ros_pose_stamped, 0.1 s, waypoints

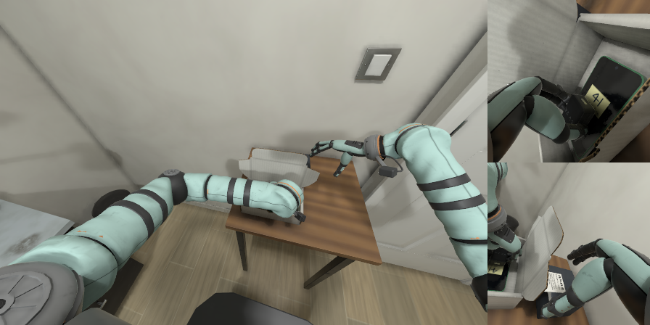R 556 -101 982, -1 34 -94, 48 82 29, 78, tips 12 -6 105, 18 85 105, 4 85 105. L 483 56 833, -1 34 -94, -100 -3 0, 30, tips 15 -16 104, 19 -59 105, 4 -59 105. Base. Camera 153 24 1352, 67 23 -71, 28 -96 -4
right_pose: {position: {x: 0.5560, y: -0.1014, z: 0.9822}, orientation: {x: -0.246, y: -0.954, z: -0.166, w: 0.046}}
right_gripper: {position: 0.0777}
right_thumb: {thumb_x: 0.0124, thumb_y: -0.0055, thumb_z: 0.1045}
right_index: {index_x: 0.0178, index_y: 0.0847, index_z: 0.1054}
right_middle: {middle_x: 0.0035, middle_y: 0.0849, middle_z: 0.1049}
left_pose: {position: {x: 0.4827, y: 0.0557, z: 0.8328}, orientation: {x: -0.708, y: 0.685, z: 0.124, w: 0.120}}
left_gripper: {position: 0.0298}
left_thumb: {thumb_x: 0.0147, thumb_y: -0.0162, thumb_z: 0.1045}
left_index: {index_x: 0.0193, index_y: -0.0586, index_z: 0.1053}
left_middle: {middle_x: 0.0043, middle_y: -0.0586, middle_z: 0.1051}
base: {forward: 0.0000, left: 0.0000, turn_left: 0.000}

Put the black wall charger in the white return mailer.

right_pose: {position: {x: 0.5560, y: -0.1016, z: 0.9821}, orientation: {x: -0.246, y: -0.954, z: -0.164, w: 0.047}}
right_gripper: {position: 0.0774}
right_thumb: {thumb_x: 0.0125, thumb_y: -0.0051, thumb_z: 0.1045}
right_index: {index_x: 0.0178, index_y: 0.0842, index_z: 0.1054}
right_middle: {middle_x: 0.0036, middle_y: 0.0851, middle_z: 0.1048}
left_pose: {position: {x: 0.4823, y: 0.0557, z: 0.8295}, orientation: {x: -0.706, y: 0.686, z: 0.125, w: 0.122}}
left_gripper: {position: 0.0155}
left_thumb: {thumb_x: 0.0173, thumb_y: -0.0495, thumb_z: 0.0923}
left_index: {index_x: 0.0173, index_y: -0.0384, index_z: 0.0982}
left_middle: {middle_x: 0.0040, middle_y: -0.0479, middle_z: 0.1012}
base: {forward: 0.0000, left: -0.0004, turn_left: 0.001}
